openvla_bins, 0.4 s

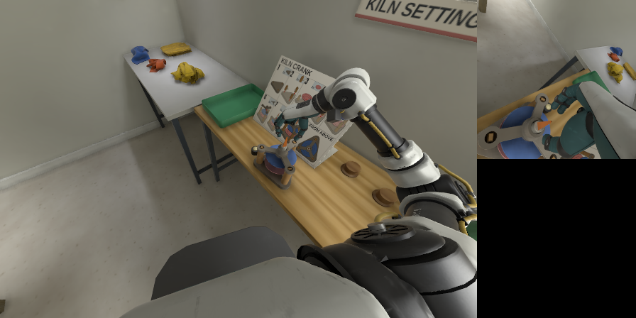R 178 -87 570, 0 61 79, -91 -33 25, 43, tips 15 18 124, 23 76 125, 7 76 125, -10 40 66, -22 40 58. Base. Camera 615, 0 -61 -79

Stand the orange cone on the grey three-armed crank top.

165 97 123 128 128 128 114 128 128 128 128 128 128 128 128 128 128 128 128 129 127 129 128 128 128
